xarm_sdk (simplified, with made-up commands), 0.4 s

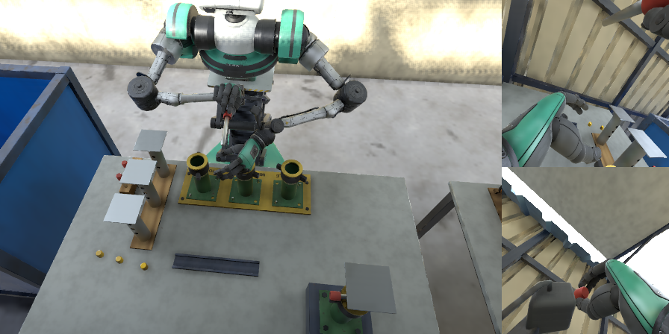R 510 50 459, 100 -4 0, 0 1 100, 14, tips 15 32 125, 23 62 126, 6 59 125, -10 43 56, -22 41 51. L 554 18 270, 24 -89 -38, -97 -19 -17, 71, tips 15 -4 124, 24 -90 126, 6 -90 125, -10 -40 66, -21 -39 60. Base. Camera 1124 207 1074, -58 -9 -81, -13 99 -1
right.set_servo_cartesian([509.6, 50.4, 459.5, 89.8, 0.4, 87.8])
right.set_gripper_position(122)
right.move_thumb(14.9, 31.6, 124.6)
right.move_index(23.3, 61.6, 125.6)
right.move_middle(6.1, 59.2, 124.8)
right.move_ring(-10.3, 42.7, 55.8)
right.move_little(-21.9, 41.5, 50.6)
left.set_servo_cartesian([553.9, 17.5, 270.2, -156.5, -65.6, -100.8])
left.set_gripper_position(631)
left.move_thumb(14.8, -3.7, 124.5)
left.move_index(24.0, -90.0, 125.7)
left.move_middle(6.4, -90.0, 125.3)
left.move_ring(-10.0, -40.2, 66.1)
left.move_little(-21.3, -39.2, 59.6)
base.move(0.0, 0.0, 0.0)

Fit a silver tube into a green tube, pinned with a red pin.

right.set_servo_cartesian([505.7, 50.2, 460.7, 89.6, 0.4, 87.9])
right.set_gripper_position(5)
right.move_thumb(15.9, 46.6, 120.6)
right.move_index(21.5, 51.4, 122.0)
right.move_middle(6.5, 55.1, 123.6)
right.move_ring(-10.5, 43.0, 55.6)
right.move_little(-21.5, 41.4, 50.6)
left.set_servo_cartesian([551.3, 16.7, 271.8, -156.1, -65.5, -101.0])
left.set_gripper_position(634)
left.move_thumb(14.9, -3.4, 124.4)
left.move_middle(6.4, -90.4, 126.1)
left.move_ring(-10.0, -40.3, 66.7)
left.move_little(-20.6, -38.8, 59.7)
base.move(-90.0, -46.3, 1.1)
